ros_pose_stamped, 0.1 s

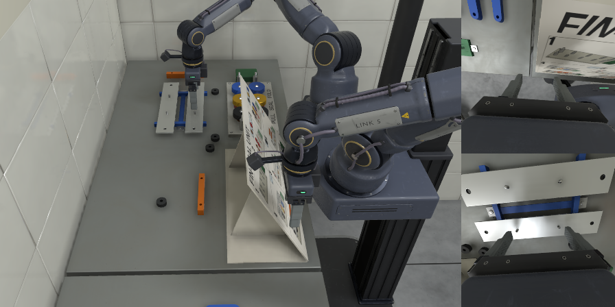R 485 -302 918, 0 0 -100, -1 -100 0, 110. L 252 327 1043, 0 0 -100, 0 -100 0, 65. Base. Camera 405 976 1759, -2 -76 -65, -100 3 0
right_pose: {position: {x: 0.4854, y: -0.3024, z: 0.9180}, orientation: {x: 1.000, y: -0.004, z: 0.000, w: 0.001}}
right_gripper: {position: 0.1100}
left_pose: {position: {x: 0.2521, y: 0.3267, z: 1.0434}, orientation: {x: 1.000, y: 0.000, z: -0.001, w: 0.001}}
left_gripper: {position: 0.0645}
base: {forward: 0.0000, left: 0.0000, turn_left: 0.000}

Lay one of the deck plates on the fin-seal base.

right_pose: {position: {x: 0.4854, y: -0.3024, z: 0.9166}, orientation: {x: 1.000, y: -0.001, z: 0.000, w: 0.001}}
left_pose: {position: {x: 0.2523, y: 0.3266, z: 1.0434}, orientation: {x: 1.000, y: 0.000, z: -0.001, w: 0.001}}
base: {forward: 0.0000, left: -0.0001, turn_left: 0.000}
